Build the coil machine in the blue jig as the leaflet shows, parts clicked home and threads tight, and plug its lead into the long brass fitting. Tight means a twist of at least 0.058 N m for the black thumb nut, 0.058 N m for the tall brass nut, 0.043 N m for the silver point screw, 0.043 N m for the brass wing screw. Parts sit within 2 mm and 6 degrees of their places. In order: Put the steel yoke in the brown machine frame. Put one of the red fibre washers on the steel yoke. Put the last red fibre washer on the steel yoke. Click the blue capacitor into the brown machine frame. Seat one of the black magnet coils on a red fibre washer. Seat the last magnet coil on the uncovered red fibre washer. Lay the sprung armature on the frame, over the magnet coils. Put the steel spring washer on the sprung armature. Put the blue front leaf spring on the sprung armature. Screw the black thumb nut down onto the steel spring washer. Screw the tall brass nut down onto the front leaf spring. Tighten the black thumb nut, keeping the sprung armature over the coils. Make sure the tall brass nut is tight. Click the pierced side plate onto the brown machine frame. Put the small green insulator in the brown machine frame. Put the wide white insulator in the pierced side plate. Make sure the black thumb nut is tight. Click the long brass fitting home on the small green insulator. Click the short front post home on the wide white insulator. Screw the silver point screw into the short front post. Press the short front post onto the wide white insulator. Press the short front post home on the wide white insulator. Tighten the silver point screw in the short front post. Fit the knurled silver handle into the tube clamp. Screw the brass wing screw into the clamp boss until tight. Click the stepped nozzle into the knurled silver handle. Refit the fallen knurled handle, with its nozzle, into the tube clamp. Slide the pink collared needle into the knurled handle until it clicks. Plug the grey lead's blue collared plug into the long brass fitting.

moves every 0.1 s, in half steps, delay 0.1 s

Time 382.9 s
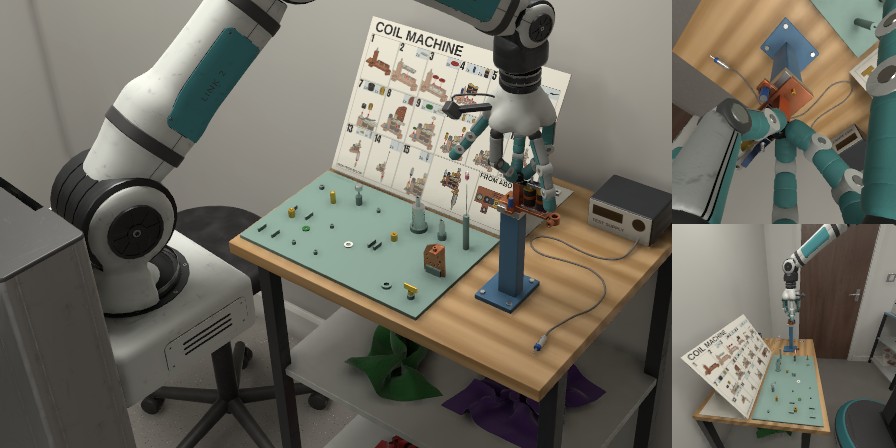C536 R555733593501600500578499563006t500489645i598468641m507506645r493512647l411471645e480621543

R498498498500508500500t500499500m500501500
R498498498500508500500r499500499
R498498498500506500500t500497500i502500499m502504500r498502499l497499499
Rt500491500i507498495m505509500r494506499l489497494
Rt500491501i508498494m505509501r494506499l487496492
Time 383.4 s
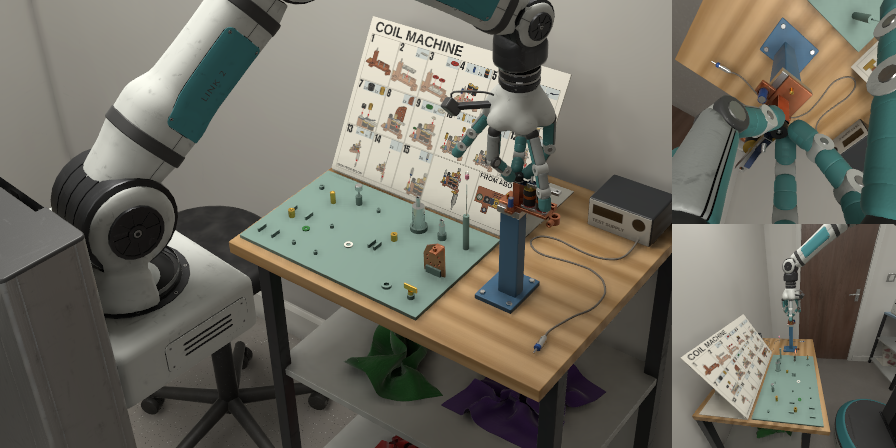C536 R555733593501600500582499557011t500487645i597468642m508508645r492514647l410471645e480621543

R500496496t500494501i511496491m504507501r496504499l487496492
R500494498m502504501r499501500l488496491
Rl490497492
Ri504499497l493498494
Ri504499497
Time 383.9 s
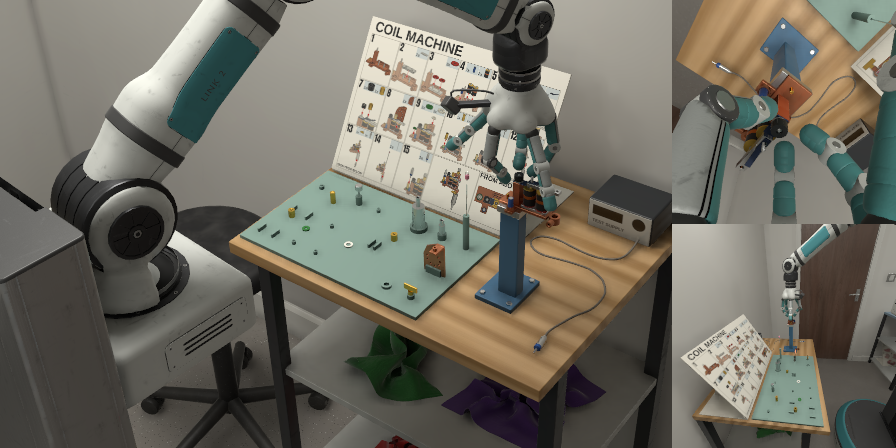C536 R555732593501600500582500557028t500478646i608465634m513517646r487519646l391465632e480620543

Ri504499496
R500498496500502500500l499499499
R500498494500506500500i504499496
R502498494500512500500i504499496
R504498494500516500500
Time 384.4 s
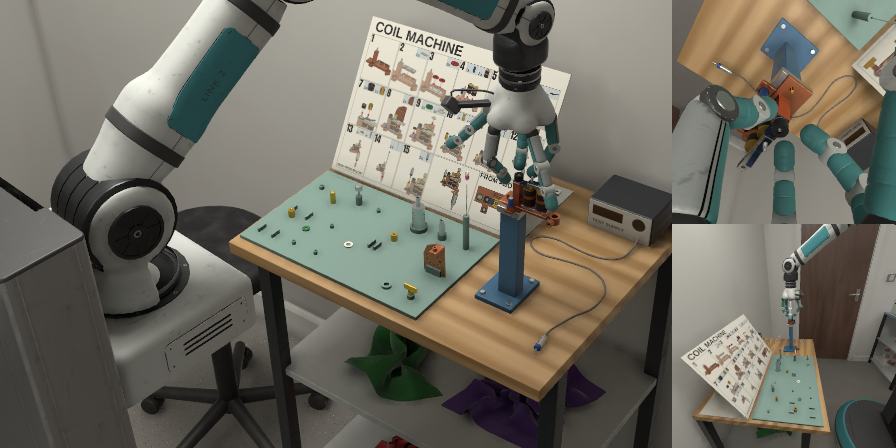C536 R555732592501600500584500555028t500478646i610464632m513517646r487518647l388463629e480620543

R503498492500518500500
R502498494500516500500
R500498498502512500500
hold
hold
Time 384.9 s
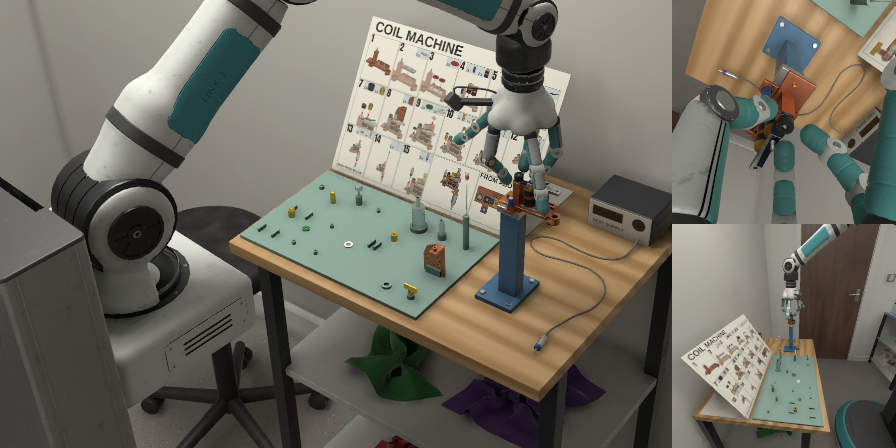C536 R556732592500600500590499543028t500478646i610464632m513517646r487518647l388463629e480621543

R498498496500500500500
R498498496500504500500
R500498498500510500500
hold
hold
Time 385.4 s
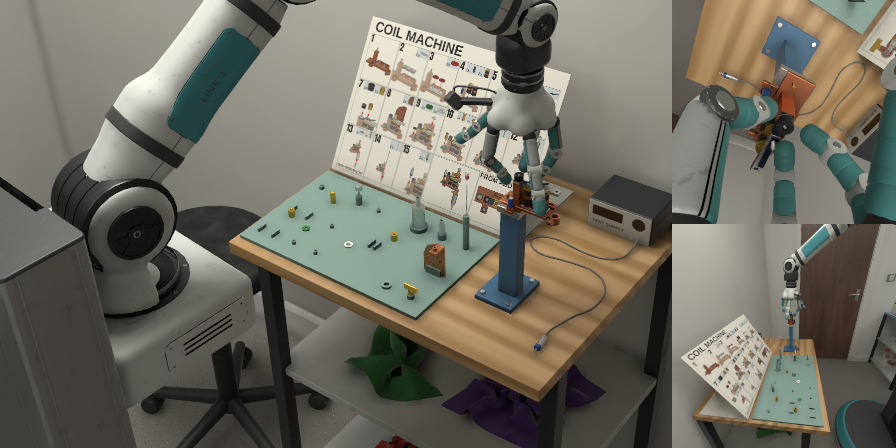C536 R556732592500600500592500540028t500478646i610464632m513517646r487518647l388463629e480621543

hold
R498498498500502500500
R498498498500504500500
R498498498500504500500r500499500
hold
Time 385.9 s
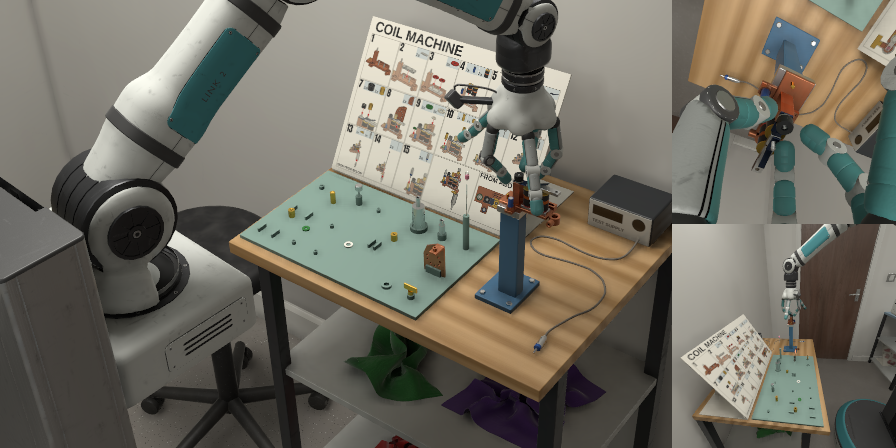C536 R556732592500600500593500537028t500478646i610464632m513517646r487519647l388463629e480621543

hold
R500496498500494500500
R500492498500490500500
R500484498500492500500
R498480498
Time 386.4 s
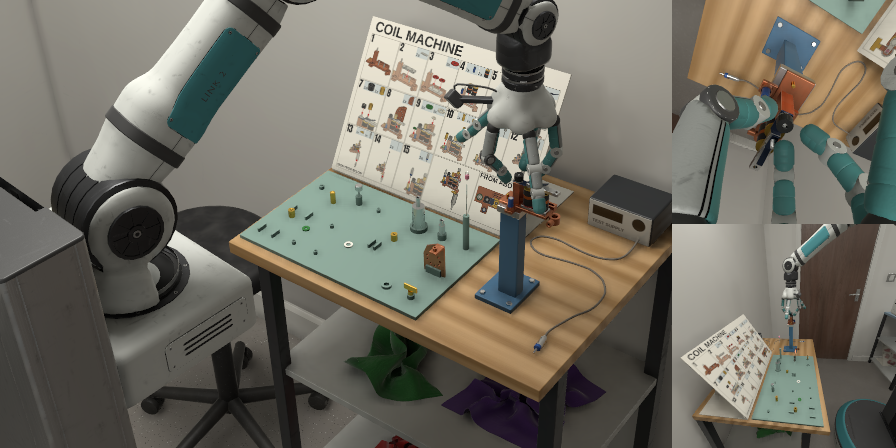C536 R556731592500600500591500541028t500478646i610464632m513517646r487518647l388463629e480620543

R498486498
R498494498
R500498498
hold
R496496498500498500500t500501500i503499497m499499500r501498500
R482488505500492500500t500501500m499500500r501499500
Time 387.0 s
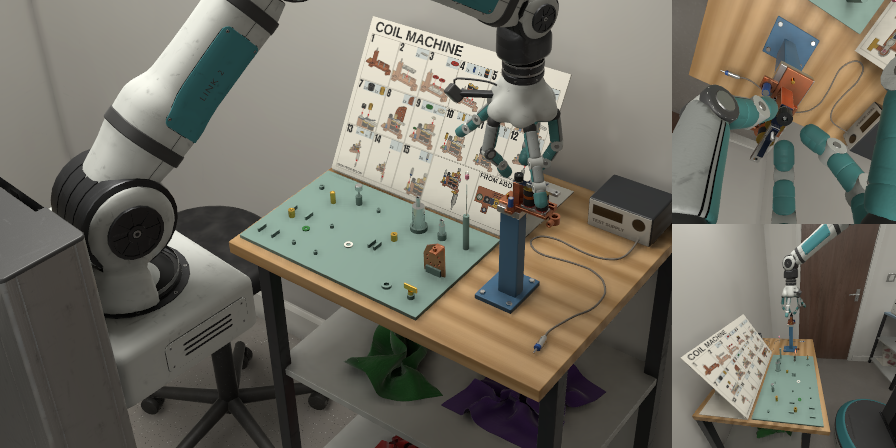C536 R556729592500600500591500541028t500478646i610464632m513517646r487518647l388463629e479620542

R463484514500482500500t500504498i502499498m497497498r503496498l502501502
R436502528500464500500t500501500i503499497m499499500r501499500l499500500
R414524538500448500500t500501500m499499500r501499500
R405540542500436500500t500506498i501500499m497495498r503495498l502501502
R405546542500428500500t500499501i503499497m500500501r500500501l500501500
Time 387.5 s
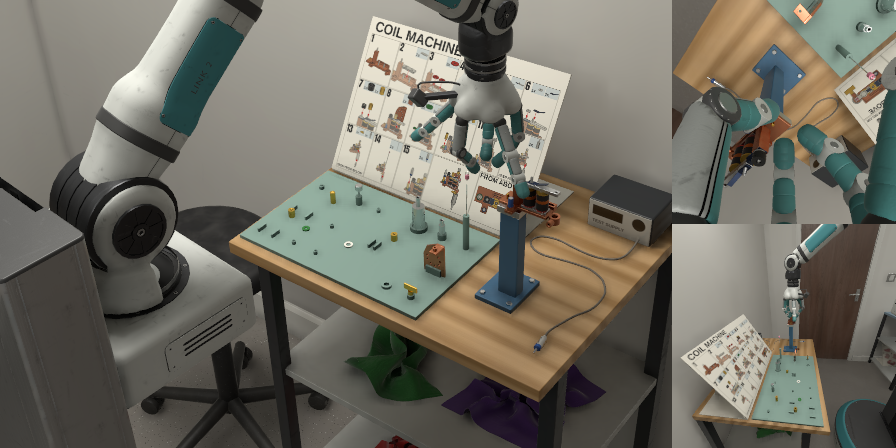C536 R538732600501600500569500572021t500482645i610464632m511515646r489515646l388464630e471615545

R410546540502424500500t500501500m499499500r501499500l499500499
R418544537502424500500t500498502m501502501r499502501l497499497
R424542537500424502500
R426540537500424502500t500499501i504499496
R428538539500424500500l497499497
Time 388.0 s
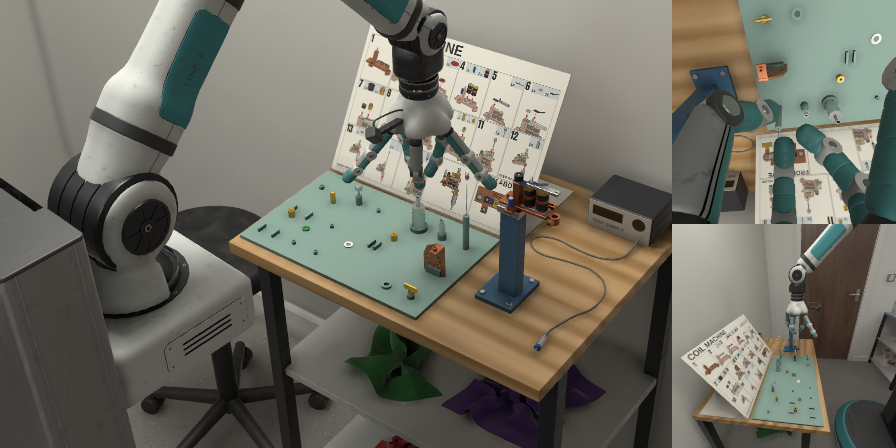C536 R518744610500600500513500599021t500481647i610464632m511515646r489515646l389464631e466615551

R430538539500424500500
R432538540500424502500
R437538542502424502500
R437538544502424500500
R437536546502424500500
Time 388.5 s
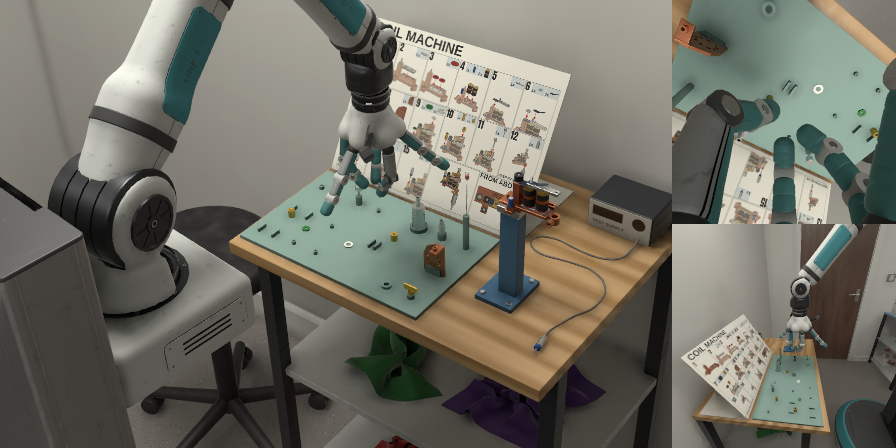C536 R500755622500600500445500583022t500481647i611464631m511515646r489515646l388464630e461619560

R435538548500424500500
R435538552500424500500
R433540556502424502500
R432542560502424502500
R430546565502426500500
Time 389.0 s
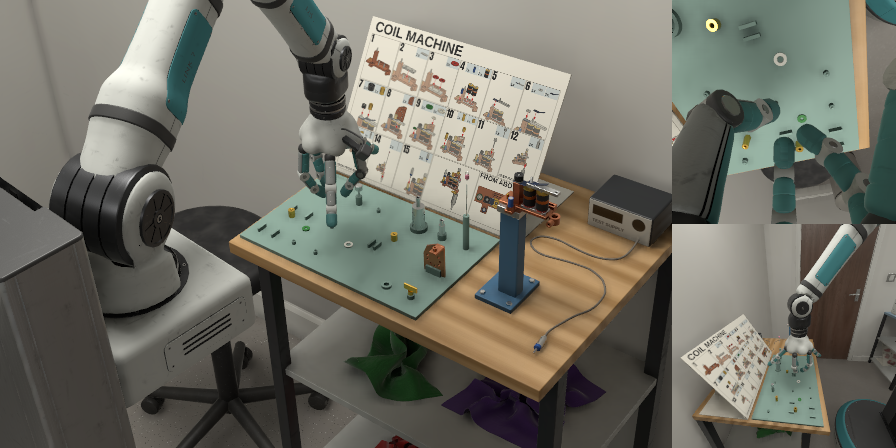C536 R481767639499600500402499520022t500481647i611464631m511515646r489515646l388464630e454630574

R428548567500430500500
R432548562500440500500
R439544554502452500500
R458538535502470502500
R477528518502484502500
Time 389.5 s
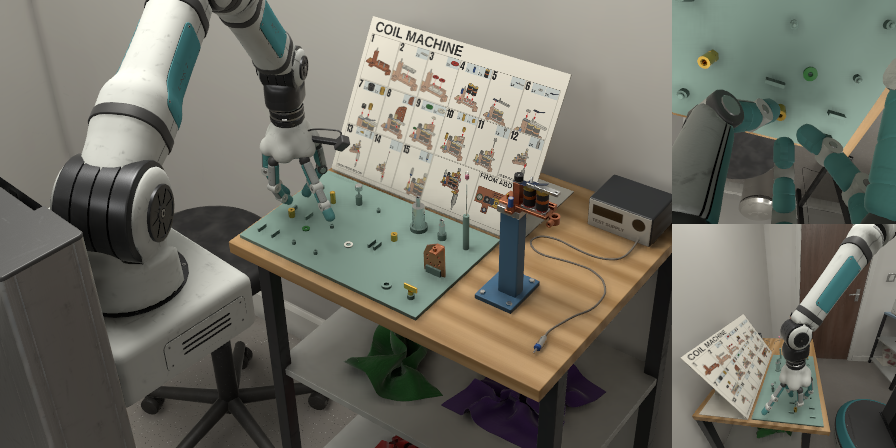C536 R465779654500600499404500472022t500481647i611464631m511515646r489515646l388464630e447641584

R492514506
R498502500502498500500
hold
hold
hold
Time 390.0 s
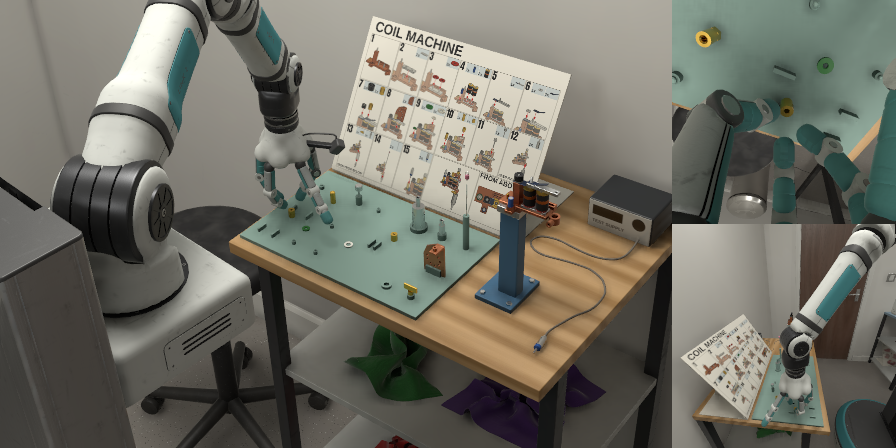C536 R463782656499600500405499468022t500481647i611464631m511515646r489515646l388464630e446645586

hold
R502498496
R504498496
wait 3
R498514494
R497530492
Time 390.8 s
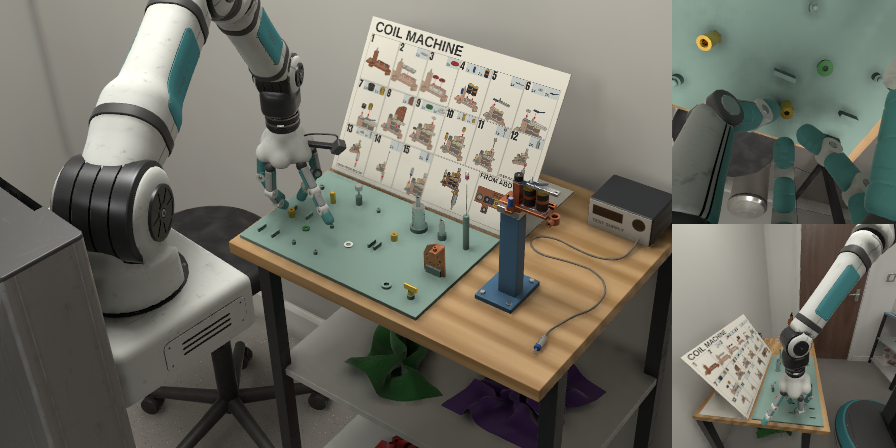C536 R464782655499600500405499468022t500481647i611464631m511515646r489515646l388464630e446646587

R498528494
R500516498
R500506498
hold
hold
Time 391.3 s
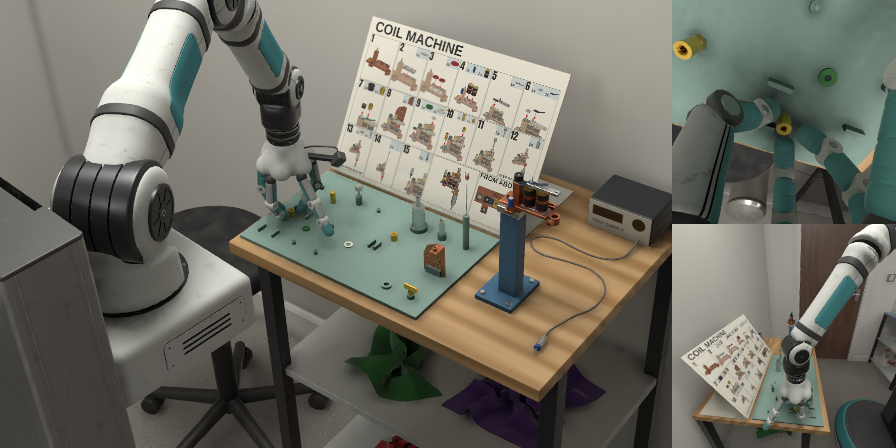C536 R464788655499600500405499468022t500481647i611464631m511515646r489515646l388464630e446649588

Rt500504500i502499498m499498500r502497500l499499499
Rt500506500m498496500r503496500
hold
Rt500506500m497496500r503496500l499500499
Rt500506500m497496500r503496500
Rt500506500m497496500r503496500
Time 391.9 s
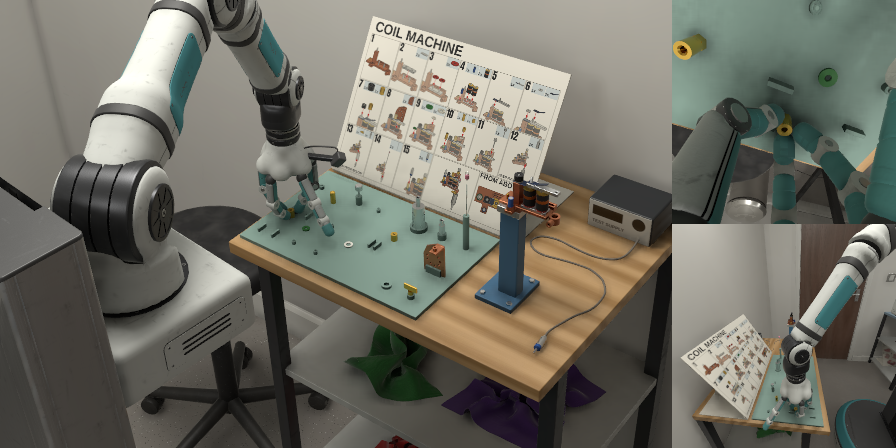C536 R464788655499600500405499468012t500487647i612464630m509512646r492511647l387463629e446649588

Rt500502499m499499500r501498499
Rt500508495i499500500m496495496r504494496l500500499
Rt500514491i497501503m493491493r507490492l503501502
Rt500517488i494502505m491488490r509487490l505502505
Rt500516489i494502505m491489491l506502505
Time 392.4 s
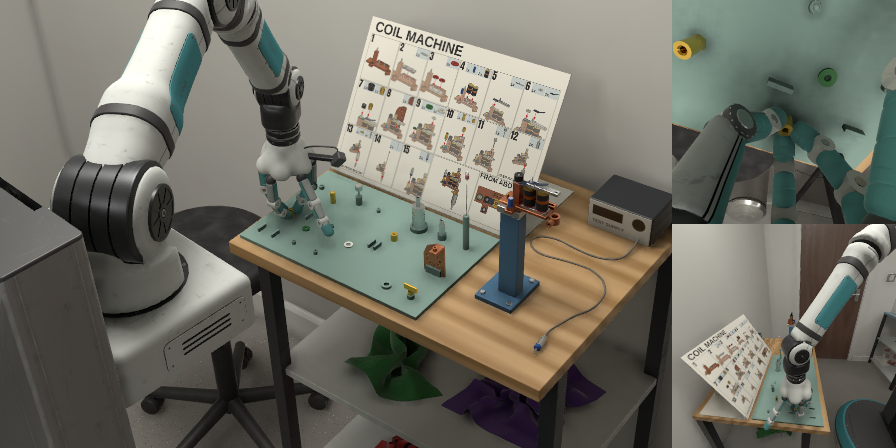C536 R464788655499600500405499468007t500490647i608465633m508510646r493509647l393465634e446649588

Ri494502505r509488491l505501503
Ri494502505l504501503
Rl504501503
Rt500515491l506502504
R500494498l502501502
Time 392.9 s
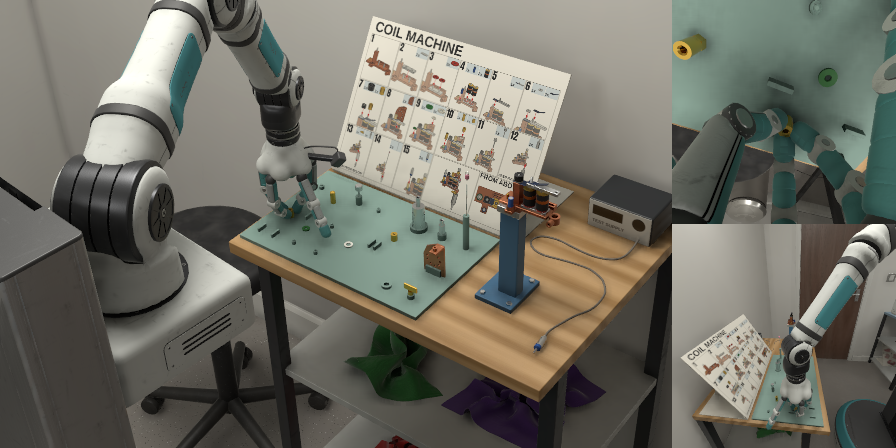C536 R464788655499600500405499468006t500491646i601467639m508510646r493509646l398467639e446649588

R500486498
R504476494t500515490l501500500
R509464491
R527452480
R548440465l503501502
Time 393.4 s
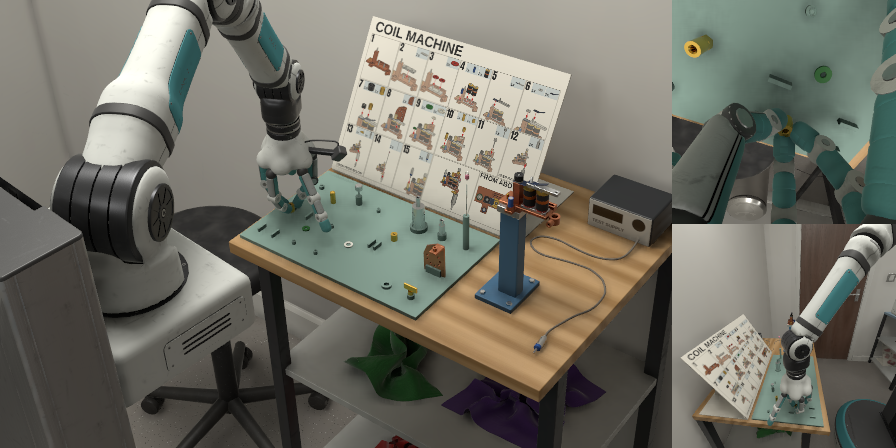C536 R465782654499600500405500468006t500491646i600468640m508510646r493509646l404468642e447643585

R567434452l504502502
R581432443500502500500
R586434440
R588436438498502500500t500515491m490490492l503501501
R588440438498502500500
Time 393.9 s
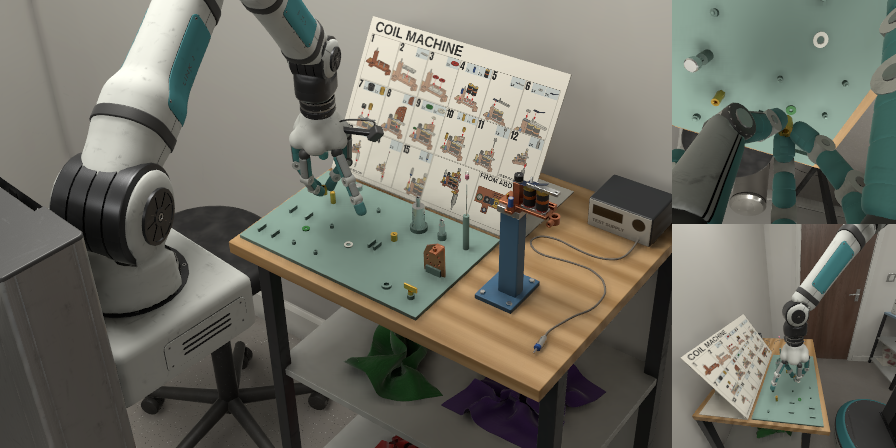C536 R485765640499600501405500469006t500491646i600468640m508510646r493509646l408470644e456629573

R588440438
R588440438
R590442436500502500500
R590444436
R590442436498502498500
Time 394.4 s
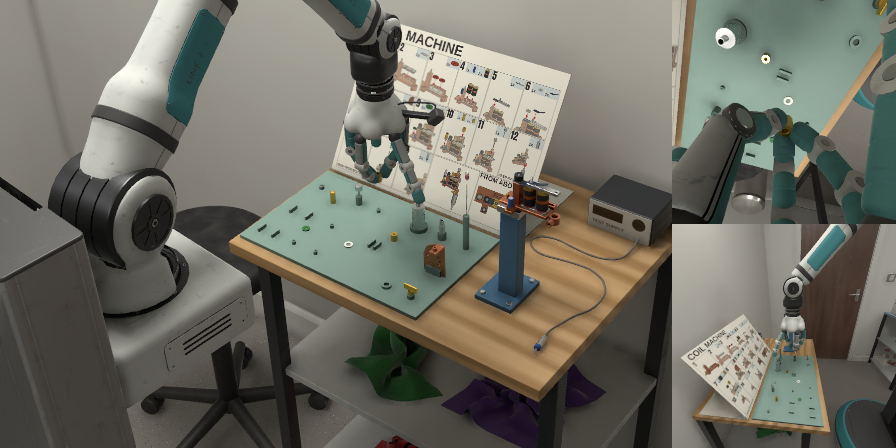C536 R506751626499600501405499470006t500491646i600468640m507510646r493509646l410471645e463621562

R590442438498502498500
R592446438
R592446436500502500500
R592446436
R592448436500502500500
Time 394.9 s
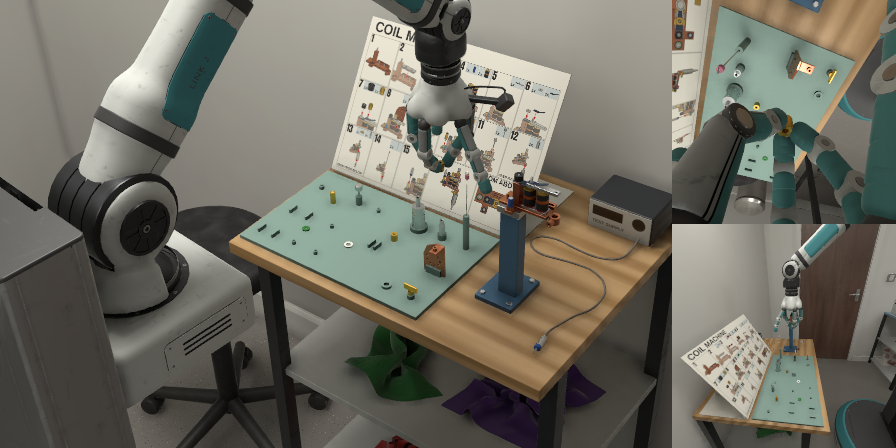C536 R531737609499600500404499471006t500491646i600468640m507510646r493509646l410471645e470617550

R592452434r510489491l501500500
R590458436
R584468440
R565486454498502498500
R538508471
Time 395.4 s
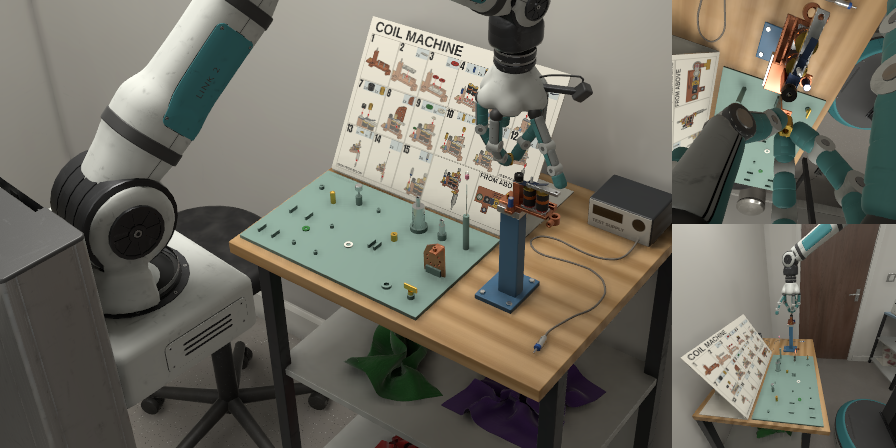C536 R557725591499600500404499472006t500491646i600468640m507510646r494510646l411471645e480619541

R517516487
R504510496500500500500
hold
hold
hold
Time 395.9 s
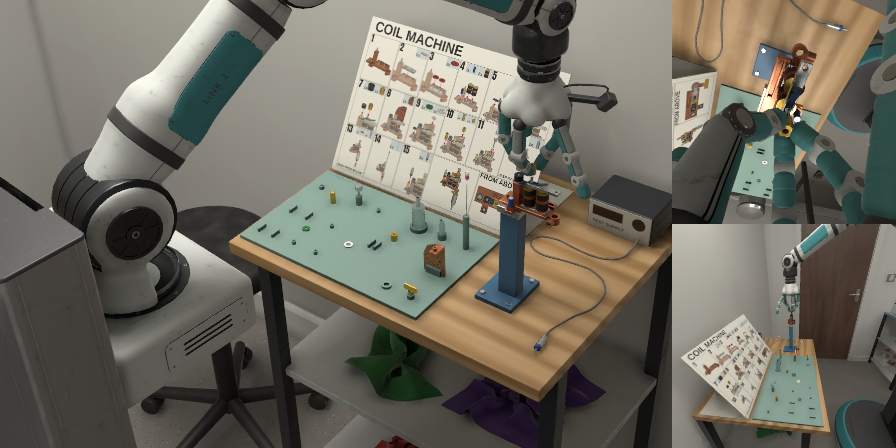C536 R560727589499600500404499473006t500491646i600468640m507510646r494510646l411471645e482621541

hold
hold
R498498498
R496498498
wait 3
R502500496
R502502494
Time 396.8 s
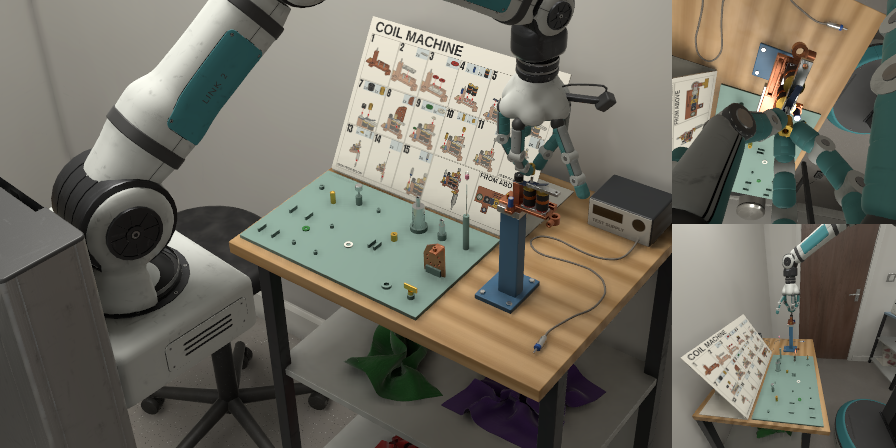C536 R560727589499600500404499473006t500491646i600468640m507510646r494510646l411471645e481621541

hold
hold
R500498498
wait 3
R500500498
R500502498
R498504498
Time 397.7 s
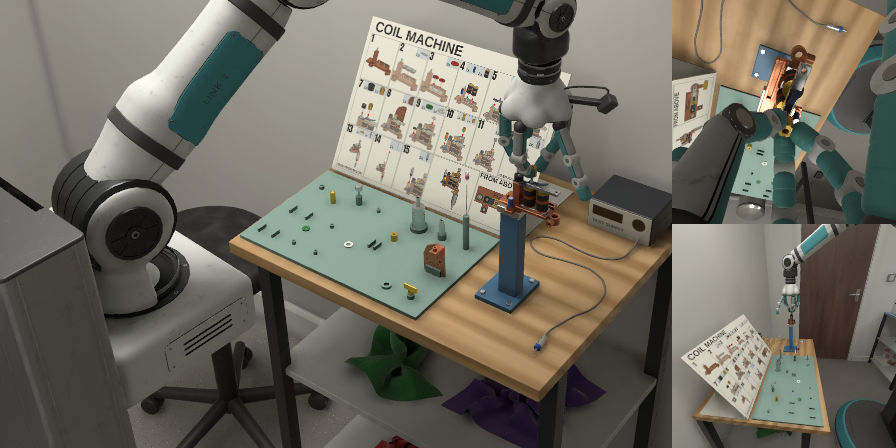C536 R561728589499600500404499473006t500491646i600468640m507510646r494510646l411471645e482621541

R498504498
hold
R498500498
hold
hold
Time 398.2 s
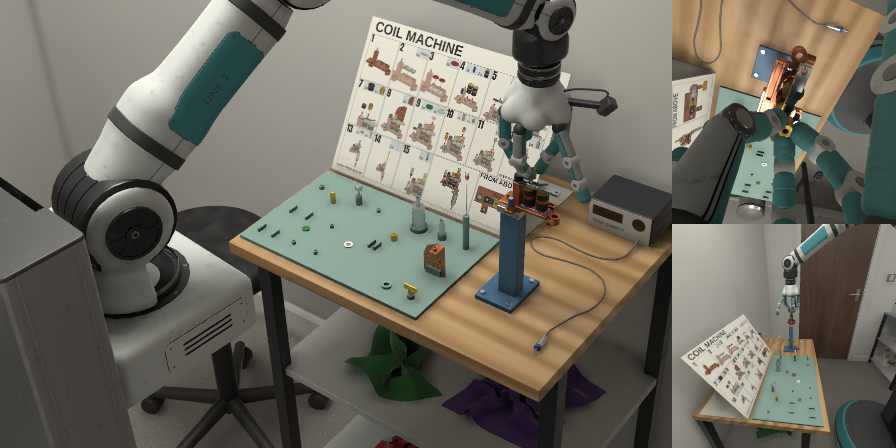C536 R561729589499600500404499473006t500491646i600468640m507510646r494509646l411471645e482621541

hold
R500502498
R500504498t500514491m489490491r510488490
R500504498
R498504498
